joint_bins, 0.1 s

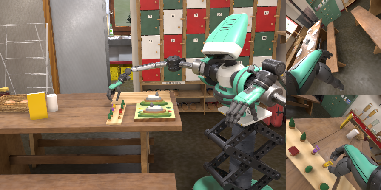R joints 112 62 -112 53 112 -42 -16, 666 -543 80, 4 0 -100, 100 0 4, 24, tips 15 27 125, 24 67 126, 7 66 125, -10 40 66, -21 39 60. L joints -27 71 85 105 88 -98 -4, 374 544 285, -1 0 -100, -100 0 1, 96, tips 15 12 123, 21 -106 124, 4 -106 125, -13 -107 122, -28 -104 102. Torso joints 153. Base. Camera 987 1407 693, -25 -92 -29, -96 27 -3

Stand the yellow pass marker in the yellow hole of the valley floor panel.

123 126 130 125 130 131 126 64 128 128 128 128 128 128 128 128 128 128 128 128 128 128 128 128 128 128 128 128 128 128 255 128 128 128 128 128 128 128 128 128 128 128 128 128 128 128 128 128 128 128
